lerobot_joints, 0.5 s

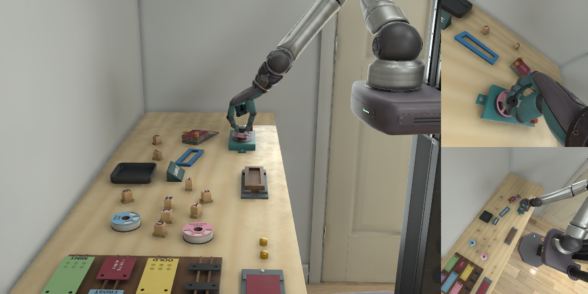R joints 85 58 49 118 46 -22 -92, 423 -273 63, -1 0 -100, 94 -35 -1, 17, tips 16 30 124, 24 61 125, 6 62 125, -10 42 56, -22 42 51. Torso joints 731. Base. Camera 580 1262 516, -5 -95 -32, -100 6 -1
{"j1.pos": 85.2, "j2.pos": 58.2, "j3.pos": 48.7, "j4.pos": 117.7, "j5.pos": 45.7, "j6.pos": -21.6, "j7.pos": -92.3, "grip.pos": 18, "thumb_x.pos": 15.8, "thumb_y.pos": 29.5, "thumb_z.pos": 123.7, "index_x.pos": 23.6, "index_y.pos": 60.7, "index_z.pos": 125.0, "middle_x.pos": 6.5, "middle_y.pos": 62.5, "middle_z.pos": 124.6, "ring_x.pos": -9.9, "ring_y.pos": 42.1, "ring_z.pos": 56.0, "little_x.pos": -21.7, "little_y.pos": 41.8, "little_z.pos": 50.5, "t1.pos": 731.2, "forward.pos": 0.0, "left.pos": 0.0, "turn_left.pos": 0.0}

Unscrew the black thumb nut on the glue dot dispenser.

{"j1.pos": 70.6, "j2.pos": 57.0, "j3.pos": 28.2, "j4.pos": 91.8, "j5.pos": 16.7, "j6.pos": 46.4, "j7.pos": -118.4, "grip.pos": 2, "thumb_x.pos": 17.1, "thumb_y.pos": 55.2, "thumb_z.pos": 113.9, "index_x.pos": 22.1, "index_y.pos": 48.9, "index_z.pos": 120.3, "middle_x.pos": 5.9, "middle_y.pos": 51.4, "middle_z.pos": 119.9, "ring_x.pos": -10.0, "ring_y.pos": 42.3, "ring_z.pos": 55.8, "little_x.pos": -21.3, "little_y.pos": 41.8, "little_z.pos": 50.5, "t1.pos": 731.1, "forward.pos": 0.1, "left.pos": -0.1, "turn_left.pos": 0.0}
